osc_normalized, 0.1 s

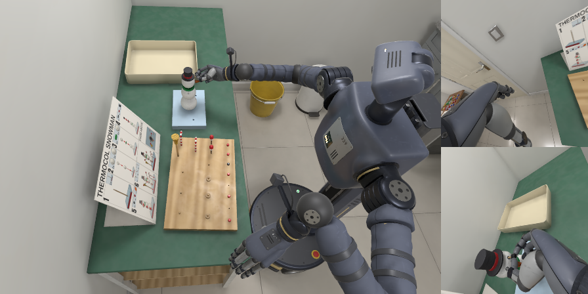R 560 -463 202, 92 26 -28, 16 -93 -34, 1, tips 17 35 106, 19 56 108, 7 44 65, -10 42 57, -22 41 52. L 462 315 350, 0 0 -100, -92 -38 0, 96, tips 15 12 123, 21 -106 124, 4 -106 125, -13 -107 122, -28 -104 102. Base. Camera 619 469 1090, -12 -53 -84, -99 11 7

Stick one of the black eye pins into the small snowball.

[0.000, 0.002, -0.001, 0.000, 0.000, 0.000, 1.00, 0.000, 0.000, 0.000, 0.000, 0.000, 0.000, 0.000, 0.000, 0.000, 0.000, 0.000, 0.000, 0.000, 0.000, 0.000, 0.000, 0.000, 0.000, 0.000, 0.000, 0.000, -1.00, 0.000, 0.000, 0.000, 0.000, 0.000, 0.000, 0.000, 0.000, 0.000, 0.000, 0.000, 0.000, 0.000, 0.000, 0.000, 0.000, 0.000, 0.000]
